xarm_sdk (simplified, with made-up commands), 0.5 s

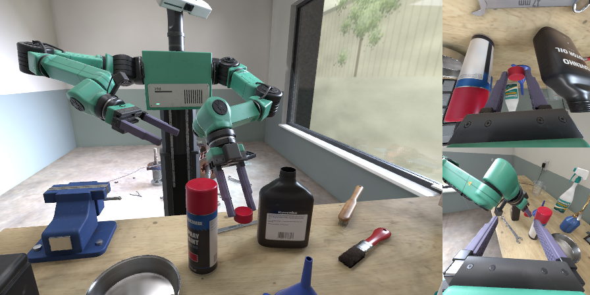R 477 -58 243, 43 82 -37, 89 -46 -1, 80. L 620 90 111, 59 14 -80, -23 97 0, 39. Camera 1037 -51 375, -93 22 -28, 22 97 1
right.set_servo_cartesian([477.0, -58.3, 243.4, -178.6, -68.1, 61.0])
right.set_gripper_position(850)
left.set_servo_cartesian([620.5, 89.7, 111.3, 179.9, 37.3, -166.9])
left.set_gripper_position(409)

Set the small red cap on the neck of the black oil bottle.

right.set_servo_cartesian([523.6, 32.8, 183.2, -178.8, -68.1, 61.1])
left.set_servo_cartesian([618.4, 105.3, 218.9, 179.8, 37.1, -166.8])
left.set_gripper_position(0)
